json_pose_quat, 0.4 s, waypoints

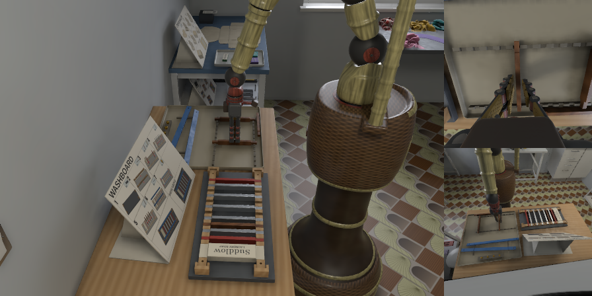R 497 92 50, 0 0 -100, 25 -97 0, 20. Base. Camera 154 1376 950, 24 -77 -59, -96 -29 -1
{"arm": {"position": [0.497, 0.092, 0.050], "rotation": [0.002, 0.992, 0.126, 0.000], "gripper": 0.020}, "base": [0.000, 0.000, 0.000]}

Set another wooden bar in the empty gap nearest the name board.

{"arm": {"position": [0.498, 0.092, 0.039], "rotation": [0.003, 0.992, 0.128, 0.001]}}
